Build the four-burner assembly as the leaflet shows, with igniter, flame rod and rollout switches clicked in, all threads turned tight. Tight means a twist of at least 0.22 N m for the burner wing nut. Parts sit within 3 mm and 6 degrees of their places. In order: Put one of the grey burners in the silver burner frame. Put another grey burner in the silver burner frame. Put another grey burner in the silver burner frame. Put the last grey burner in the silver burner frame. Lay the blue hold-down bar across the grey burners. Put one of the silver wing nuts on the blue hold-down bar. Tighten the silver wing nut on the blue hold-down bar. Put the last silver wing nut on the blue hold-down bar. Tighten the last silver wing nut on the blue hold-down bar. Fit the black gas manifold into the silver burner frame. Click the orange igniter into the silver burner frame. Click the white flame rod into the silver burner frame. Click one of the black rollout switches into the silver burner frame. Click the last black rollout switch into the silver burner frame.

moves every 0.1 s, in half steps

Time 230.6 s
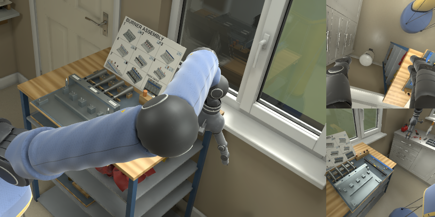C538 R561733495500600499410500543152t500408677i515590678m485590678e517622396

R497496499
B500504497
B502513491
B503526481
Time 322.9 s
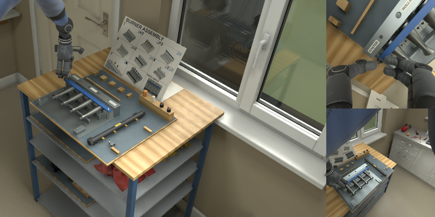C538 R417781654500600500500500400016t500480658i515518660m485518660e406620568

R498496496500394500500
R498496496500394500500
R497496499500394500500e454482534
R498496496500394500500
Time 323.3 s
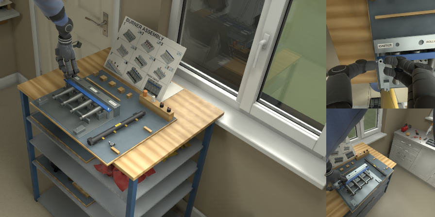C538 R417781654500600499571499429016t500480658i515518660m485518660e396614574

R496496497500394500500
R498496496500394500500
R498498496500400500500
R499500498501402502500e488504521
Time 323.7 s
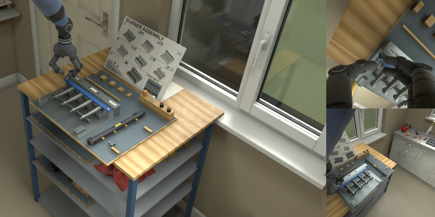C538 R417781654501600499600499498016t500480658i515518660m485518660e386610581

R499510498501404502500e506514517
R499520498500404500500t500503500i500498500m500498500e511520521
R498520496500434500500t500506500i500495500m500496500e515522517
R496512497e524520504
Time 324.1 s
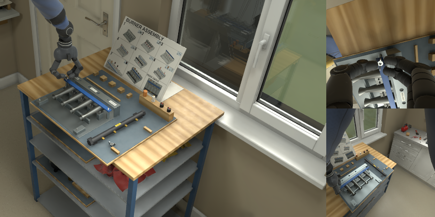C538 R417785654500600499586501552010t500483659i515516660m485516660e387612583

R498504496502496499500t500504500i500495500m500496500e522516500
R499498498t500498500i500495500m500496500e513512504
Ri500495500m500496501e508512507
Ri500495500m500496501
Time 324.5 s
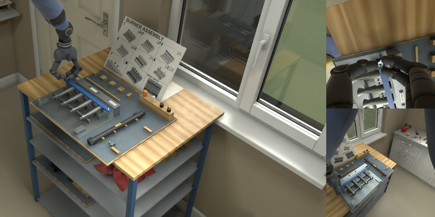C538 R417786654500600500585500552006t500483659i515510660m485511660e389613582

Ri500499500m500495500
Rt500506497i500496497m500496497
R498496496500502500500t500514493i500490494m500492494
R498496496500536500500t500520487i500485490m500487490
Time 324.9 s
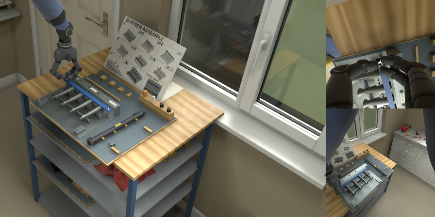C538 R417786654500600500586500552003t500484658i515509660m485509660e389613582

R498496496500578500500m500486491
R499496498500600500500t500520487i500484490m500484490
R499496498500606500500
R499496498501606497500i500484491
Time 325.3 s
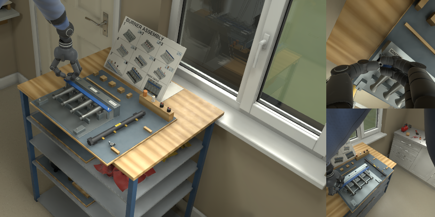C538 R417786654499600500598501478002t500484658i515508660m485509660e399617576

R499496498501606497500t500520487e546532481
R497496499499606498500
R497496499499608498500
R497498499499606498500
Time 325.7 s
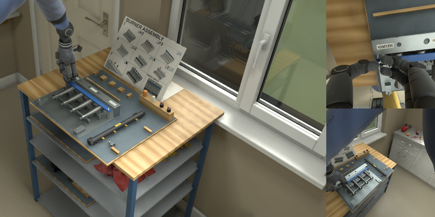C538 R417786654500600500553500415002t500485659i515509660m485510660e409623569

R497498499499604498500e540538487
R499498498500602500500
R497498499500602500500
R499498498497602499500
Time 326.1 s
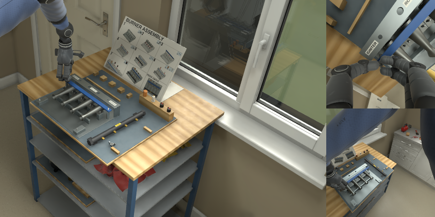C538 R417786653500600501480501402002t500485659i515509660m485510660e418631563

R498498501497602499500e530538498
R498498501498602501500
R498498501498602501500
R500498500498602501500
